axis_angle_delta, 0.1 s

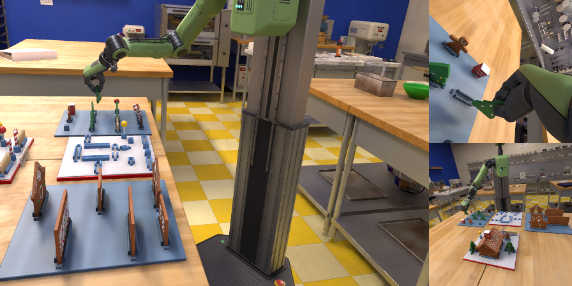R 400 -516 108, -31 -34 -89, 76 -64 -2, 0, tips 14 38 124, 23 52 126, 6 54 125, -10 41 58. Base. Camera 1034 847 471, -65 -67 -36, -74 67 8

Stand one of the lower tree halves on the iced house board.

position: -1.9 -1.0 1.6; rotation: -0.13 0.11 -0.98 8.8; gripper: 0.0; thumb: 0.3 1.8 -0.7; index: -0.3 -1.2 -0.5; middle: 0.0 -0.8 -0.4; ring: 0.0 0.0 -0.1
